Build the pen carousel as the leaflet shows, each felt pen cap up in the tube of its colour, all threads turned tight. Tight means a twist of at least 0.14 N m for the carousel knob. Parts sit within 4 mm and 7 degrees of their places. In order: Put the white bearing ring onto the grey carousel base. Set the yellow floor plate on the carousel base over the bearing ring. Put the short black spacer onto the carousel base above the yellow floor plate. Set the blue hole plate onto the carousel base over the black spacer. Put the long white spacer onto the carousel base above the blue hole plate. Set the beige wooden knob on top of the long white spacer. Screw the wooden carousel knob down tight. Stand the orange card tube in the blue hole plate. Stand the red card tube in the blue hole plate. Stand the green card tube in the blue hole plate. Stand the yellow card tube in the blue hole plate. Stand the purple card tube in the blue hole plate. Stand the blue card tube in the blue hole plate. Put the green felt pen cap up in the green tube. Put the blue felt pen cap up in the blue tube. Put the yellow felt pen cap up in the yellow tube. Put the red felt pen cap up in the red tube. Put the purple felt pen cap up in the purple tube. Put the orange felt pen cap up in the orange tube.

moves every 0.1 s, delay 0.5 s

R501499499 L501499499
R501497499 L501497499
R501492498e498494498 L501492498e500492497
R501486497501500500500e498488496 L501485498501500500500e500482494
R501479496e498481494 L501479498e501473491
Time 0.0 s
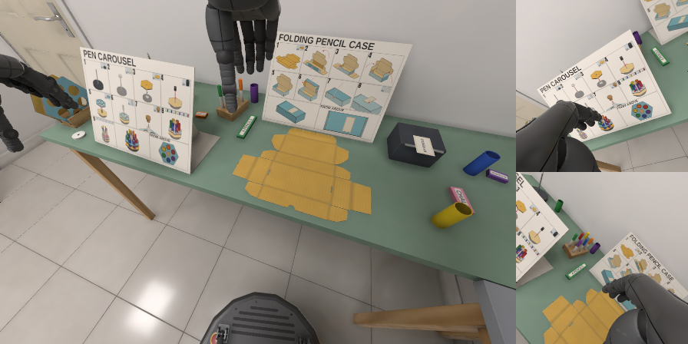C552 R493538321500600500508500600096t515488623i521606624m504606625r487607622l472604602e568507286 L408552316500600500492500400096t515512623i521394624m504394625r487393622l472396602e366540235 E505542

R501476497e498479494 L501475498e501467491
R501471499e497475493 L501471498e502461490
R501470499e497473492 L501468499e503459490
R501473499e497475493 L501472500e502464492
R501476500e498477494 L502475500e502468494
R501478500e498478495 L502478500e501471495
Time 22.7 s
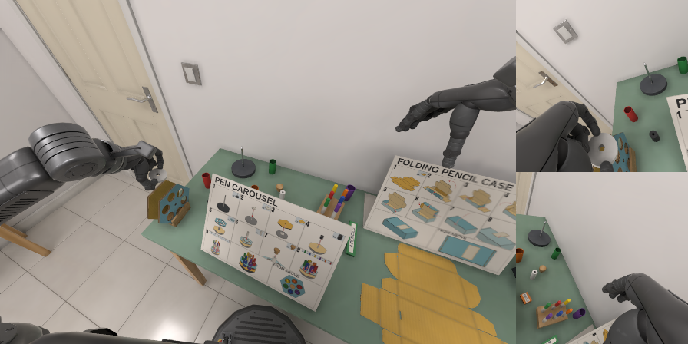C547 R585561327500600500481500598096t515488623i521606624m504606625r487607622l472604602e636555256 L433592336506600505497505400022t517479607i518428608m506455563r490458556l478458551e371573266 E505546

hold
hold
hold
hold
L500500499
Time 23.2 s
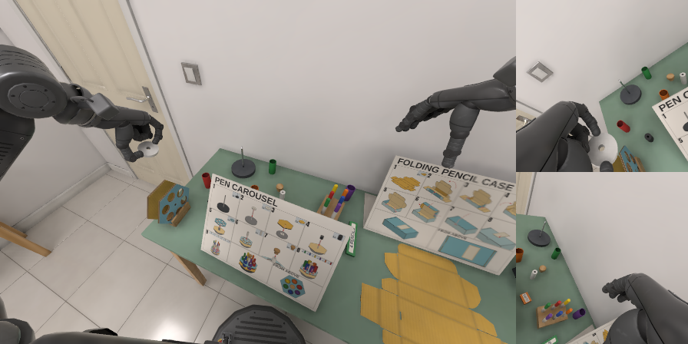C547 R585561327500600500481500598096t515488623i521606624m504606625r487607622l472604602e636555256 L434576338500600499466499406022t517479607i518428608m506455563r490458556l478458551e375573276 E505546

hold
hold
L500499499
hold
hold
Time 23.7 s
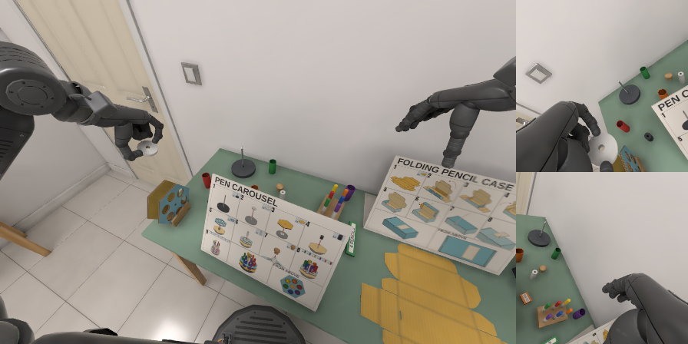C547 R585561327500600500481500598096t515488623i521606624m504606625r487607622l472604602e636555256 L434577338500600499467499406022t517479607i518428608m506455563r490458556l478458551e375573276 E505546

B503502496
B511508486
B524517471
B536525457
B546530446
B552534438
B554535436
B550533439
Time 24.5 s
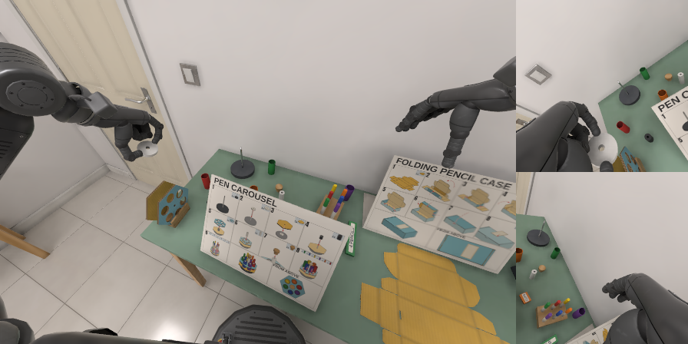C547 R584561328500600500481500598096t515488623i521606624m504606625r487607622l472604602e634555258 L434576338500600500467500406022t517479607i518428608m506455563r490458556l478458551e373573281 E505546

L503497496501500500500 B545529446
B536524456
B524516470
B510507486
hold
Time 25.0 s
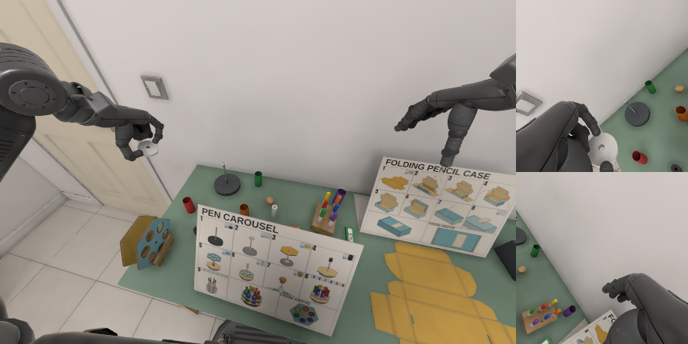C547 R585561327501600500481501598096t515488623i521606624m504606625r487607622l472604602e636554255 L435577337500600499467499406022t517479607i518428608m506455563r490458556l478458551e376573280 E505546

hold
hold
hold
hold
hold
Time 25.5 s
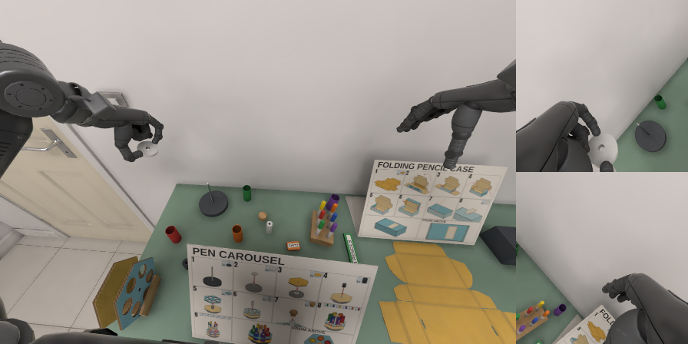C547 R585561326501600499481501598096t515488623i521606624m504606625r487607622l472604602e637554253 L435577336500600499467499406022t517479607i518428608m506455563r490458556l478458551e376572273 E505546

L500499500
hold
hold
hold
L503509505499501498500
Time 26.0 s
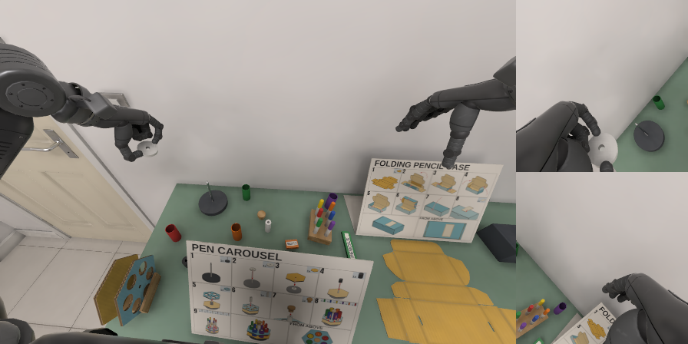C547 R585561327500600500481500598096t515488623i521606624m504606625r487607622l472604602e636555256 L434577338500600500467500406022t517479607i518428608m506455563r490458556l478458551e375573275 E505546

L507520512498503495500
L511533520496505493500
L514540525496506491500
L517546528495507490500
L518549529495507489500
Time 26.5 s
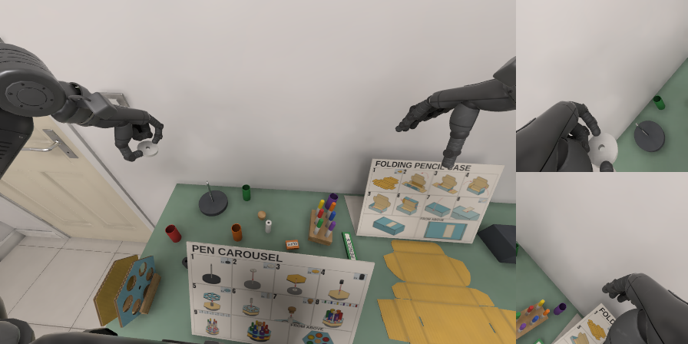C547 R585561327500600500481500598096t515488623i521606624m504606625r487607622l472604602e636555256 L434577338500600500467500406022t517479607i518428608m506455563r490458556l478458551e375573276 E505546

L518549529495507489500
L517550529495507489500t502490498i501511496r499499499
L517550529495507489500
L516551527495507490500
L514551523496505491500
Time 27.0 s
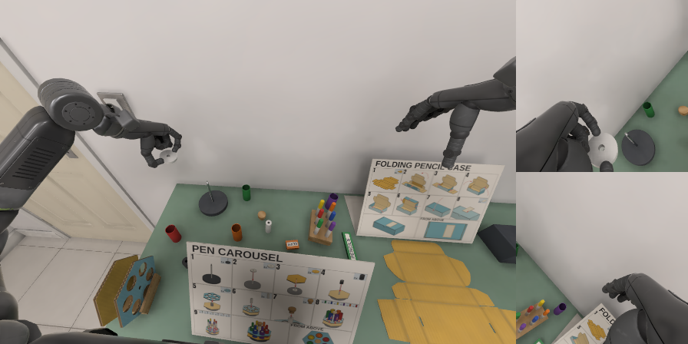C547 R585561327500600500481500598096t515488623i521606624m504606625r487607622l472604602e636555256 L441595348514599492458498409022t517479607i518428608m506455563r490458556l478458551e380584278 E505546

L511548517498504493500
L506539509499502496500
L502528503
L500515500
Lt499490497
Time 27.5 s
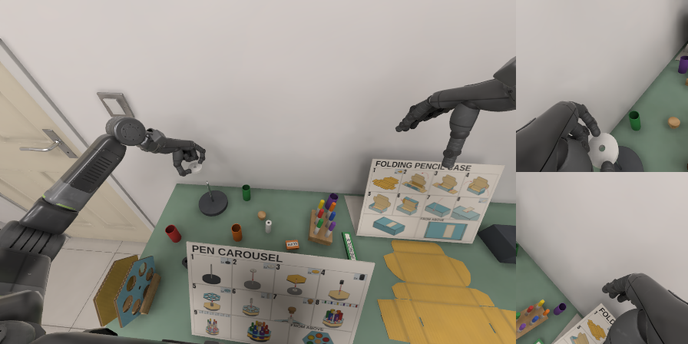C547 R585561327500600500481500598096t515488623i521606624m504606625r487607622l472604602e636554256 L450620362530593480447499416023t518479607i517429607m506455563r489457556l478458551e392598285 E505546

hold
hold
hold
hold
L499497499
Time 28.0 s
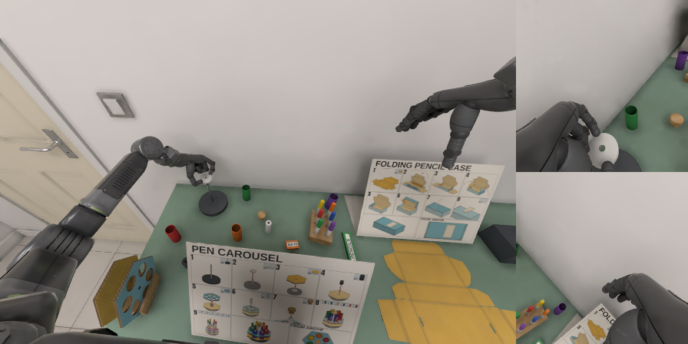C547 R585561327500600500481500598096t515488623i521606624m504606625r487607622l472604602e636554256 L453635366534591477444500417023t518479607i517429607m506455563r489457556l478458551e397603285 E505546

hold
hold
hold
hold
L499502499499500500500
L499504500498500500500
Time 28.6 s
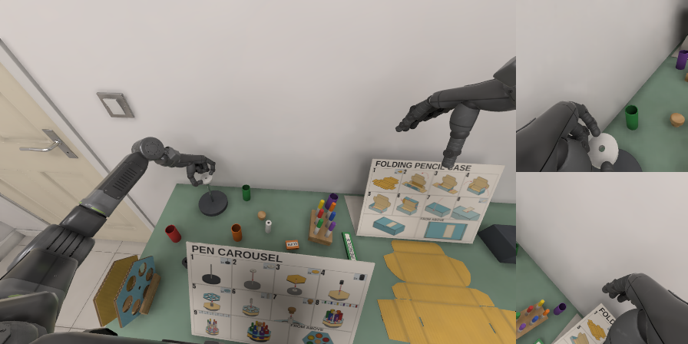C547 R585561327500600500481500598096t515488623i521606624m504606625r487607622l472604602e636554256 L453635366534591477444500417023t517479607i517429607m506455563r489457556l478458551e397602285 E505546

L500505500498500500500
L500505500
L500506499
L499506499
L500505499
L500505499
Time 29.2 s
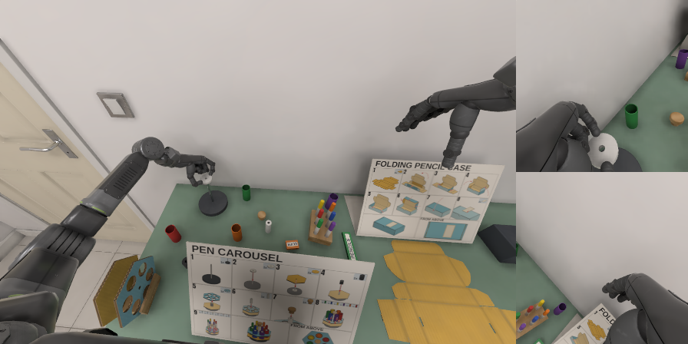C547 R585561327500600500481500598096t515488623i521606624m504606625r487607622l472604602e636554256 L452636366534591476444498417023t517479607i517429607m506455563r489457556l478458551e397603286 E505546

L500505499
L499505499
L499505499
L500505498
hold
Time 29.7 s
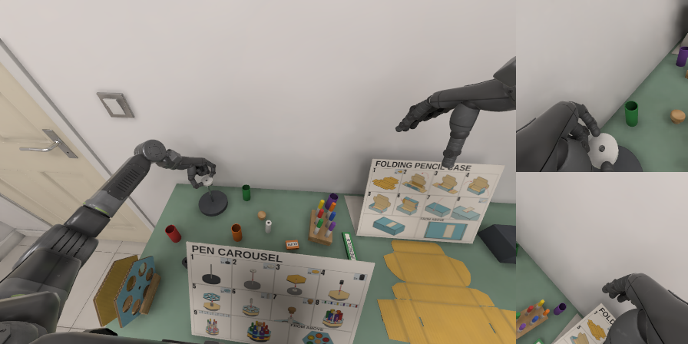C547 R585561327500600500481500598096t515488623i521606624m504606625r487607622l472604602e636555256 L452640366534591475444498417023t517479607i517429607m506455563r489457556l478458551e398604285 E505546

hold
hold
L499509499
L499520499
L500530499
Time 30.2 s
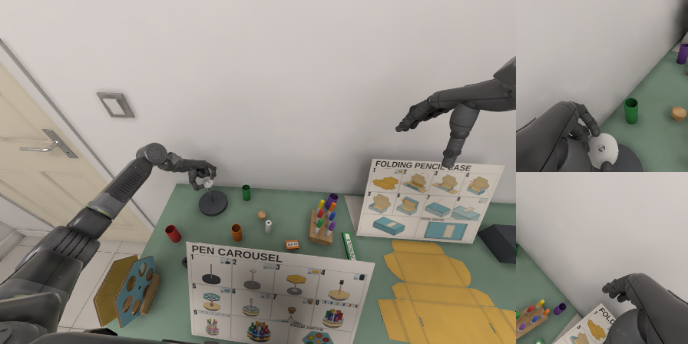C547 R585561327500600500481500598096t515488623i521606624m504606625r487607622l472604602e636554256 L452642366534591475444498417023t517479607i517429607m506455563r489457556l478458551e398605285 E505546

L500533499
L500535499
L499535499
L500533499
L500532499
L500525499
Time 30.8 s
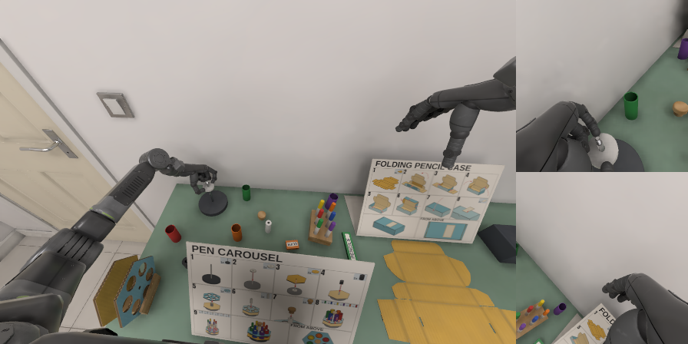C547 R585561327500600500481500598096t515488623i521606624m504606625r487607622l472604602e636554256 L452651366534591475444498417023t517479607i517429607m506455563r489457556l478458551e401608284 E505546

L499517499
L499507499
hold
L500499499
hold
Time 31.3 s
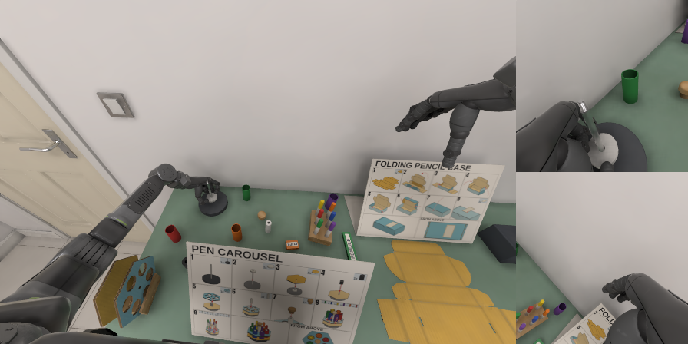C547 R585561327500600500481500598096t515488623i521606624m504606625r487607622l472604602e636554256 L452668366534591475444498417023t517479607i517429607m506455563r489457556l478458551e407612284 E505546

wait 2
Lt500492498i501507498
Lt500497499i500503499
Lt500501500i500499500
Lt500502500
Lt500503500i500498500
Lt499503500i500498500
Lt499505501i499494500m500500502r500501501l500501501
Li499494501m500501506r500501502l500500503
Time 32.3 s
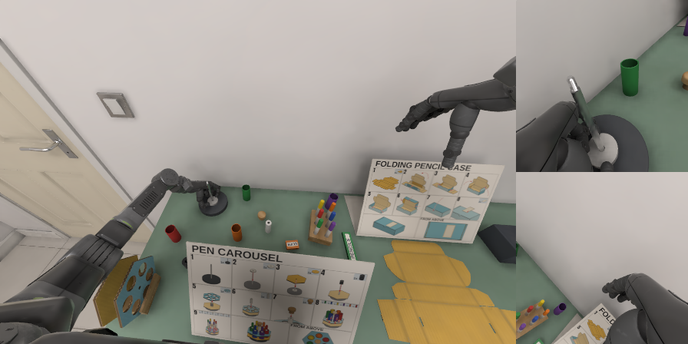C547 R585561327500600500481500598096t515488623i521606624m504606625r487607622l472604602e636555256 L452671366534591475444498417024t517480607i517428608m506455563r489457556l478458551e408613284 E505546

Li499496502m500502507r500502506l501502505
Lm500501507r500501504l501501503
Lm500500505l501502504
Lt499499500r501502503
L500498500i499498500l501501503
Lm500500501r500501503
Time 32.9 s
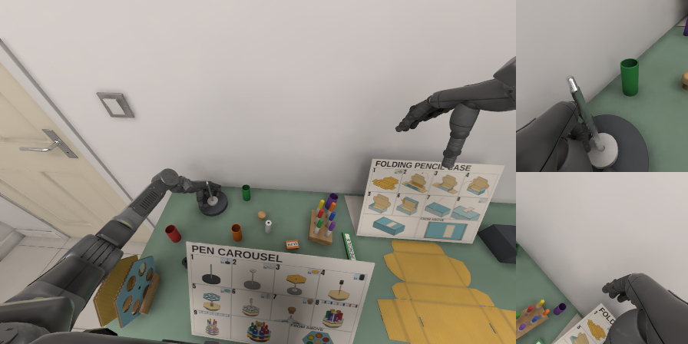C547 R585561327500600500481500598096t515488623i521606624m504606625r487607622l472604602e636555256 L452671366534591475444498417032t516486608i516421608m506457569r490459559l478459554e408613284 E505546

L499496500
L495488502
L491478505i500501500r500499501
L488466508r500499501
L487461508r500499501
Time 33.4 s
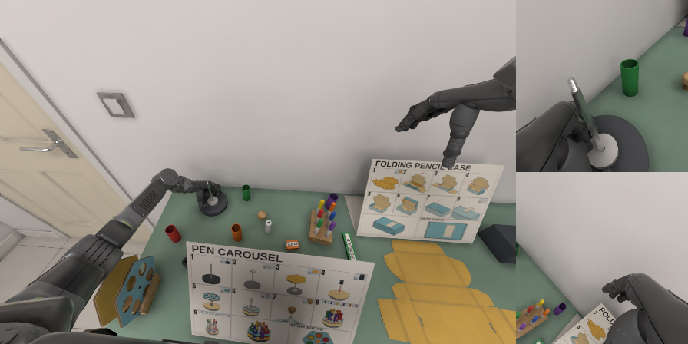C547 R585561327500600500481500598096t515488623i521606624m504606625r487607622l472604602e636554256 L452671366534591475444498417032t515486608i515420609m506457574r490461564l479461559e408613284 E505546

L488462507
L491469505
L495482503
hold
hold
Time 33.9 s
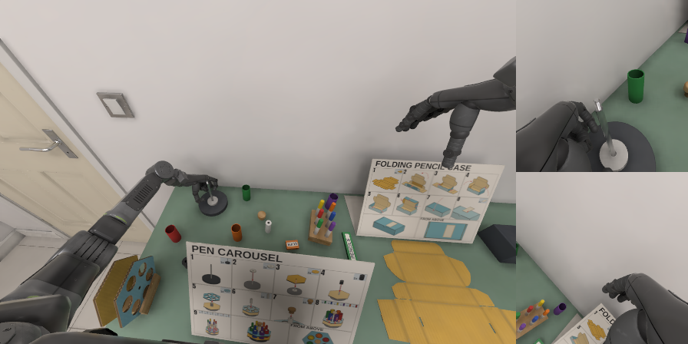C547 R585561327500600500481500598096t515488623i521606624m504606625r487607622l472604602e636555256 L449659369534591475445498417032t515485608i515421609m506457574r490460566l479461559e404609286 E505546

L500499499
hold
Lt501501501i500499502m500500501
Lt502505507i501493509m499499511
Lt503513514i502484515m498487534
Lt500520513i506479511m499456546
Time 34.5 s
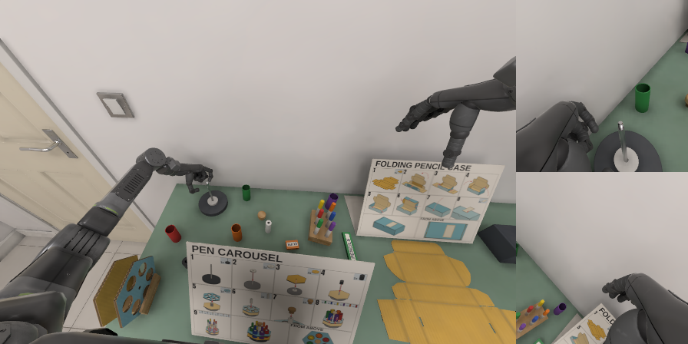C547 R585561327500600500481500598096t515488623i521606624m504606625r487607622l472604602e636554256 L446651370534591475444498417032t515485608i515421609m506457574r490460566l479461559e402606287 E505546

Lt498519507i506487505m501443536
Lt498512501i506495501m502455515
Lt499505499i503497500m501476501
Lt500503499
hold
Lt500501500i500499500m500499500
hold
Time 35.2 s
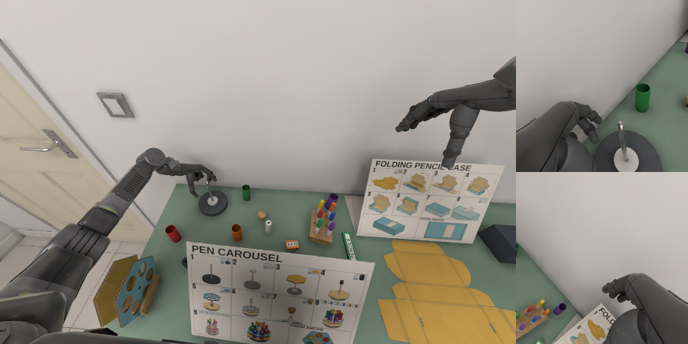C547 R585561327500600500481500598096t515488623i521606624m504606625r487607622l472604602e636554256 L446651370534591475444498417091t516509624i521397625m505408626r490460566l479461559e402606287 E505546

hold
L499485499t500489502i500505501m500506500e493493501
L499470498t500488502i500511501m500512500
L496452494501502500500t500489501i500510500m500512500
L494445487501505500500t500490500i500507499m500512500
L487442477501509500500t500491499i500508499m500512500
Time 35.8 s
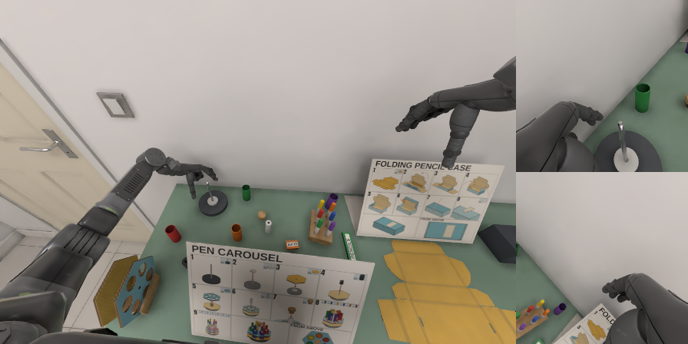C547 R585561327500600500481500598096t515488623i521606624m504606625r487607622l472604602e636554256 L446651370534591475444498417096t515512623i524395625m506394625r490460566l479461559e402606287 E505546

L482447467501513501500t500491500i500511500m500512500
L475458456502517501500t500489500i500511500m500512500
L471469448503521501500t500489500i500512500m500512500
L469483443503523501500t500491500i500512500m500512500
L468491441503524501500t500491500i500512500m500507500
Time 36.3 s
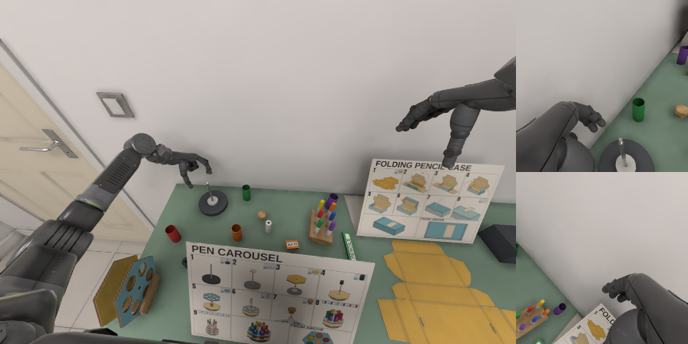C547 R585561327500600500481500598096t515488623i521606624m504606625r487607622l472604602e636554256 L444630366532591475440499420069t515494625i523410626m506412625r490460566l479461559e394599286 E505546

L468497441503524501500t500491500i500506500m500505500
L467499440503524501500t500499500
L466500439503524501500t500494498i500505499m500506499r500500499l500499499e472466457
L467500441503523501500t500499500i500502500m500501500r500500501l500500501e473454456
L473500451502520501500t500492498i500503499m500502499r500500499l500499500e478441466
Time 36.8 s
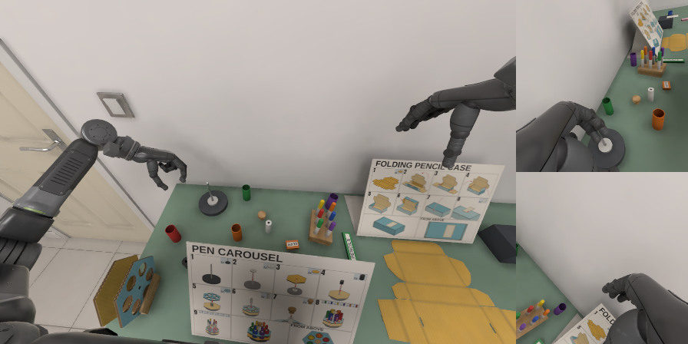C547 R585561327500600500481500598096t515488623i521606624m504606625r487607622l472604602e636554256 L430617342520594471417501445035t515480625i523430626m506430625r490460566l479461559e380591272 E505546

L480500462502516501500t500500501i500499500m501499500r500500501l500500501e484423479
L484500469501513501500e494412492
L486502471501512501500m500499501
L483511467502511500500
L484523465502511500500
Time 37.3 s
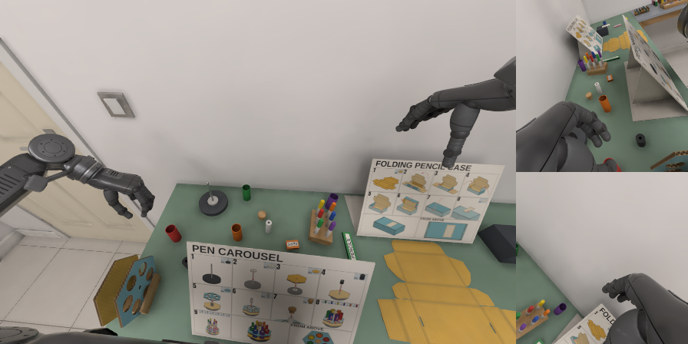C547 R585561327500600500481500598096t515488623i521606624m504606625r487607622l472604602e636554256 L415617314507596472402501479023t515472624i523435625m506434625r490460566l479461559e367572252 E505546

L489529472501507500500
L495527484
L499517494
hold
hold
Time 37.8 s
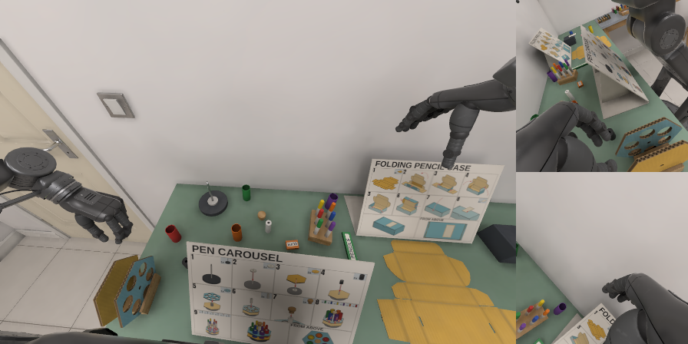C547 R585562327500600500481500598096t515488623i521606624m504606625r487607622l472604602e636555256 L406621298500597474400500500025t515473625i523434625m506434626r490460566l479461560e367540248 E505546

hold
L501499500
L501499500500501500500
L500501500
L500507498
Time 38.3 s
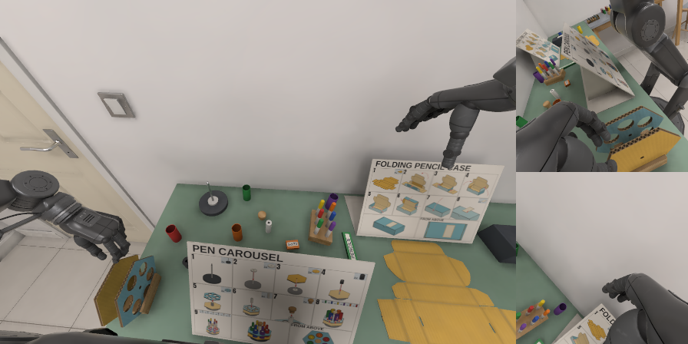C547 R585561327500600500481500598096t515488623i521606624m504606625r487607622l472604602e636555256 L405629294499597474400500503025t515473625i523434625m506434626r490460566l479461560e367541248 E505546

L501515496
L501519494
L500519495
L500512496
hold
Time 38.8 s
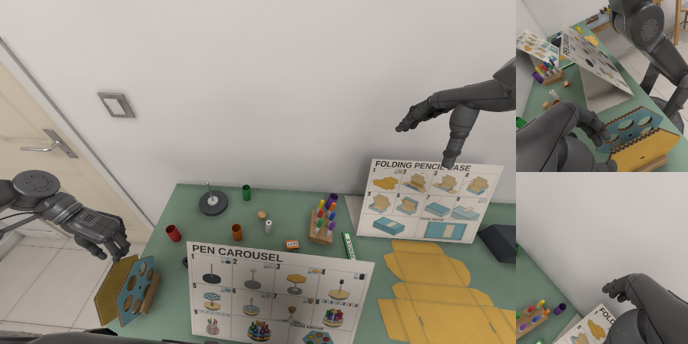C547 R585561327500600500481500598096t515488623i521606624m504606625r487607622l472604602e636555256 L405630294499597474400500503025t515473625i523434625m506434626r490460566l479461560e367542249 E505546

L501500500
hold
hold
hold
hold
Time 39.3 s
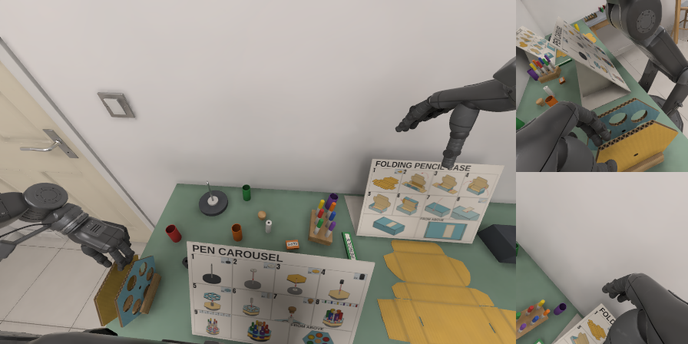C547 R585561327500600500481500598096t515488623i521606624m504606625r487607622l472604602e636555256 L405637292499597474400500503025t515473625i523434625m506434626r490460566l479461560e366546249 E505546

L501500501
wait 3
Lt500495500i500502501m500503500
Lt500493500i500504501m500506500
Lt500493500i500505500
Lt500494499i500508499m500506499
Lt500494500i500507500m500506500
Li500506500m500505500
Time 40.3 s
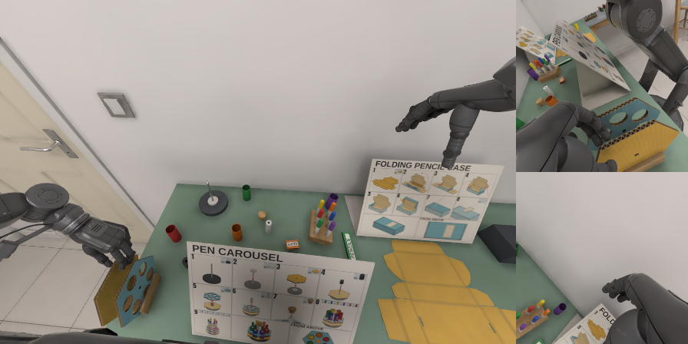C547 R585561327500600500481500598096t515488623i521606624m504606625r487607622l472604602e636555256 L406637292499597474400500503024t515473625i523434625m506434626r490460566l479461560e366547249 E505546

Lt500496500i500506500m500505500
Lt500496498i500503499m500502499
Lt501489496i499505498m500504498r500500498l500500498
Lt501482493i498507496m500506496r500500497l501500497
Lt502481493i498509496m499507496r500500497
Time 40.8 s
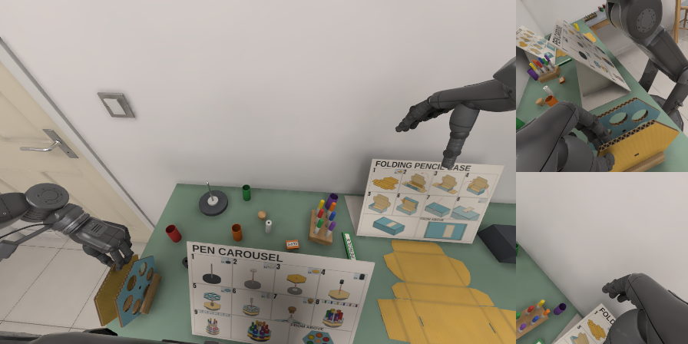C547 R585561327500600500481500598096t515488623i521606624m504606625r487607622l472604602e636555256 L406637292499597474400500503006t515463625i524443626m506443626r490460566l479461560e366547249 E505546

Lm499508496r500500497l501499497
L500497500r500500497
L501488500r500500497l500500498
L501476500r500500497l500500498
L501467500
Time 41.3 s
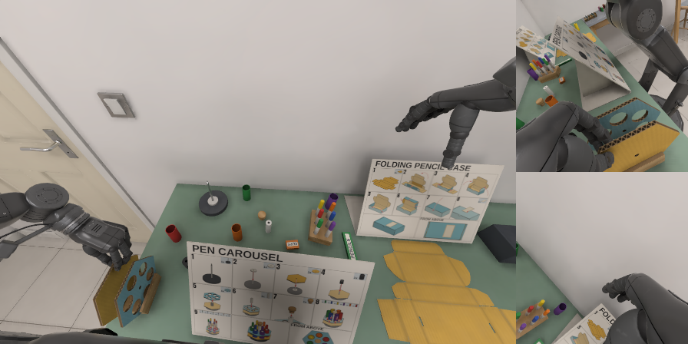C547 R585561327500600500481500598096t515488623i521606624m504606625r487607622l472604602e636555256 L406637292499597474400500503002t515462624i524445626m507445625r490460564l479461558e366547249 E505546

L500464500r500499497l500499498e506470495
L501463500e507469494
L501461501e508470493
L501454500r499499499l500499499e509470489
L500447500
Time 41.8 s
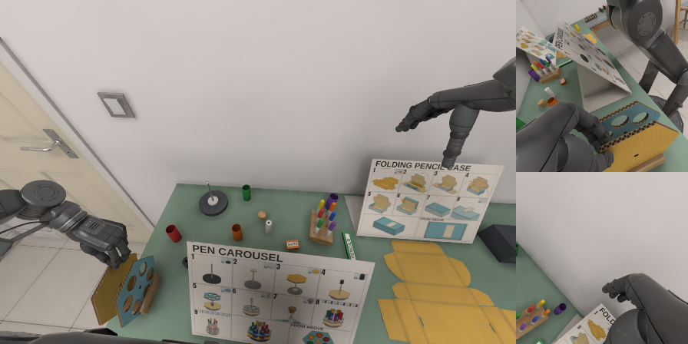C547 R585561327501600500481500598096t515488623i521606624m504606625r487607622l472604602e636555256 L406632292499597474400500503002t515462624i524445625m506445625r490460560l479460554e367540248 E505546

L500440500e507480479
L501438500r500499499e502494476
L501438500e501498478
L500442499e499503484
L499453500e499502491
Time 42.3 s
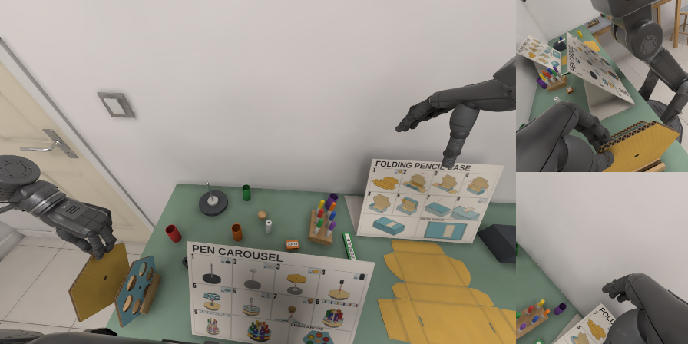C547 R585561327500600500481500598096t515488623i521606624m504606625r487607622l472604602e636555256 L406612292499597474400500503002t515462624i524445625m506445625r490459557l478459552e371525243 E505546

L500466501
L500482501
L501493501
hold
hold
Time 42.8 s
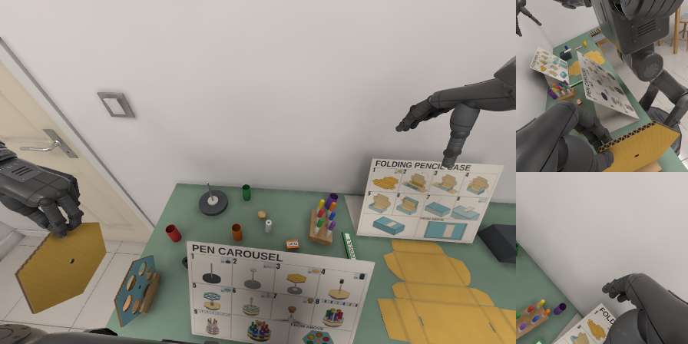C547 R585561327500600500481500598096t515488623i521606624m504606625r487607622l472604602e636555257 L406582292499597475400500503002t515462624i524445625m506445625r490458556l478458551e372523234 E505546

hold
hold
L500499500
L500499501
L498500502500499500500e498505500
